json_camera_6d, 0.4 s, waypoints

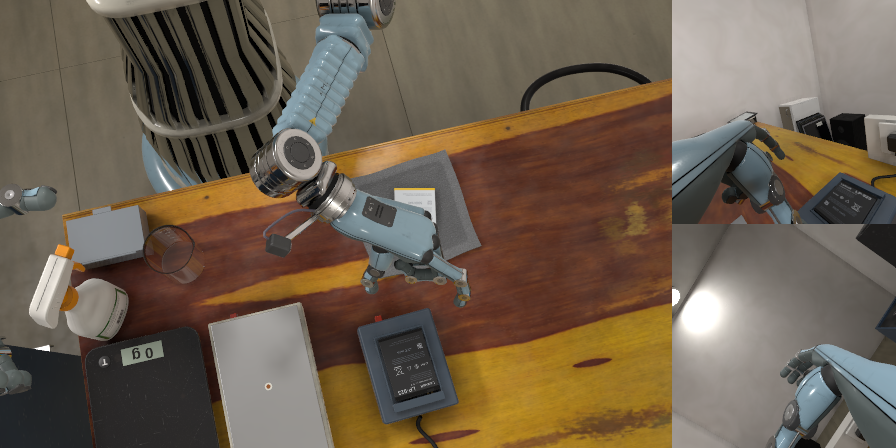R -232 46 468, 98 9 -15, -12 97 -21, 108, tips 16 23 126, 25 155 127, 7 155 127, -11 156 122, -28 156 103. L 105 89 850, 8 70 71, -96 -13 23, 61, tips 16 -31 127, 16 -147 127, 7 -69 81, -9 -63 71, -21 -60 63. Camera 979, 0 -26 -97
{"right": {"position": [-0.232, 0.046, 0.468], "rotation": [-0.126, -0.227, -0.966, -0.122, 0.970, -0.213], "gripper": 0.108, "thumb": [0.016, 0.023, 0.126], "index": [0.025, 0.155, 0.127], "middle": [0.007, 0.155, 0.127], "ring": [-0.011, 0.156, 0.122], "little": [-0.028, 0.156, 0.103]}, "left": {"position": [0.105, 0.089, 0.850], "rotation": [-0.254, 0.706, -0.661, -0.964, -0.130, 0.232], "gripper": 0.061, "thumb": [0.016, -0.031, 0.127], "index": [0.016, -0.147, 0.127], "middle": [0.007, -0.069, 0.081], "ring": [-0.009, -0.063, 0.071], "little": [-0.021, -0.060, 0.063]}}

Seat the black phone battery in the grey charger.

{"right": {"position": [-0.231, 0.045, 0.468], "rotation": [-0.126, -0.227, -0.966, -0.124, 0.969, -0.212], "gripper": 0.108, "thumb": [0.016, 0.023, 0.126], "index": [0.025, 0.155, 0.127], "middle": [0.007, 0.155, 0.127], "ring": [-0.011, 0.156, 0.122], "little": [-0.028, 0.156, 0.103]}, "left": {"position": [0.107, 0.062, 0.849], "rotation": [-0.414, 0.622, -0.664, -0.909, -0.249, 0.334], "gripper": 0.061, "thumb": [0.016, -0.031, 0.126], "index": [0.016, -0.148, 0.127], "middle": [0.007, -0.069, 0.081], "ring": [-0.009, -0.063, 0.071], "little": [-0.020, -0.060, 0.063]}}
